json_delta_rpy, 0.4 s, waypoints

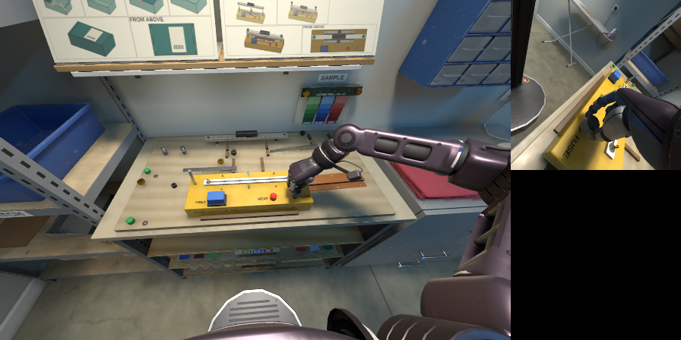R 413 -154 113, 0 0 -100, -8 100 0, 2, tips 1 29 105, 25 50 106, 5 37 59, -8 35 52, -18 34 47. Base. Camera 129 -8 542, 66 -4 -75, -7 -100 0

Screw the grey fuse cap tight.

{"arm": {"position": {"x": -0.5, "y": 0.3, "z": 0.2}, "grip": 0.00, "thumb": {"thumb_x": 12.7, "thumb_y": 5.8, "thumb_z": -1.7}, "index": {"index_x": -7.4, "index_y": -6.3, "index_z": -2.8}, "middle": {"middle_x": 0.0, "middle_y": 0.0, "middle_z": 0.1}, "ring": {"ring_x": 0.0, "ring_y": 0.0, "ring_z": 0.1}, "little": {"little_x": 0.2, "little_y": 0.0, "little_z": 0.1}}, "base": {"forward": 0.0, "left": 0.2, "turn_left": 0.0}}
